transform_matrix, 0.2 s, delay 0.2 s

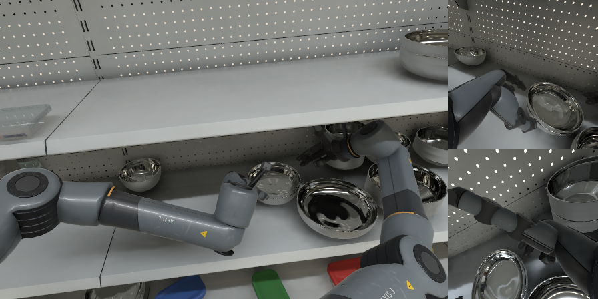R 649 -465 86, 10 85 -52, 85 -35 -40, 39, tips 124 0 31, 25 61 125, 6 51 121, -13 34 64. L 556 -293 81, 42 -59 -69, -81 -59 0, 45, tips 17 -4 124, 27 -88 125, 6 -44 75, -13 -40 67. Camera 1 -197 571, 84 -5 -54, -10 -99 -7
right matrix: 0.516 0.850 0.104 0.649 0.401 -0.348 0.847 -0.465 0.757 -0.396 -0.521 0.086; gripper: 0.039; thumb: 0.124 0.000 0.031; index: 0.025 0.061 0.125; middle: 0.006 0.051 0.121; ring: -0.013 0.034 0.064
left matrix: 0.410 -0.807 0.424 0.556 -0.555 -0.590 -0.586 -0.293 0.724 0.005 -0.690 0.081; gripper: 0.045; thumb: 0.017 -0.004 0.124; index: 0.027 -0.088 0.125; middle: 0.006 -0.044 0.075; ring: -0.013 -0.040 0.067

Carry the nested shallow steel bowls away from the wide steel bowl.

right matrix: 0.602 0.799 0.007 0.649 0.489 -0.375 0.787 -0.456 0.632 -0.470 -0.616 0.048; gripper: 0.040; index: 0.025 0.062 0.125; middle: 0.006 0.051 0.122; ring: -0.012 0.034 0.064
left matrix: 0.442 -0.809 0.388 0.569 -0.504 -0.582 -0.639 -0.291 0.742 0.087 -0.665 0.041
